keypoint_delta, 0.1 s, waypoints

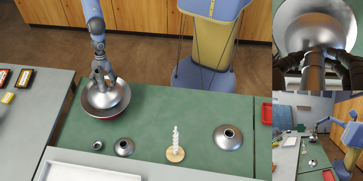R -307 1361 1022, -3 95 -32, 99 -2 -16, 51, tips 0 -44 176, 15 32 177, -15 26 179. Base. Camera 1560, -8 81 58, 100 10 0

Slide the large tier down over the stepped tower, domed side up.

R500503501515499495485499500t500515497i500501501m500478491 B500500501
